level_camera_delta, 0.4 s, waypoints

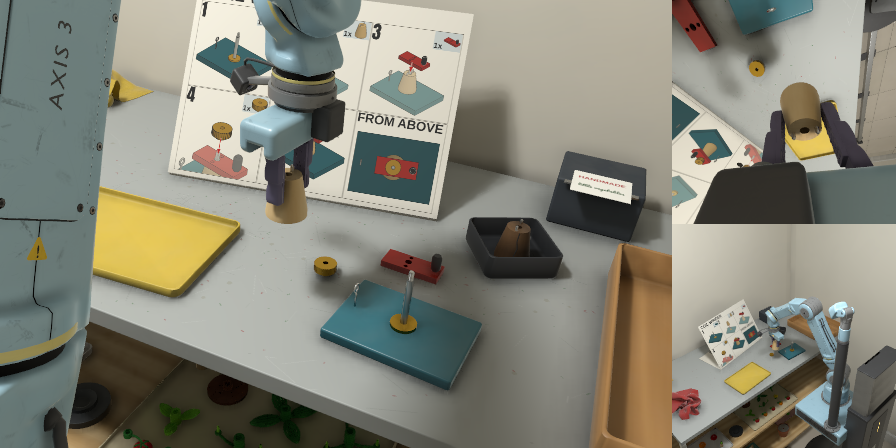R -18 318 617, 0 100 0, -51 0 -86, 37. Base. Camera 1287, 4 52 85, 100 -7 0

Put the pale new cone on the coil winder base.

R635512438500506499464 B500500500
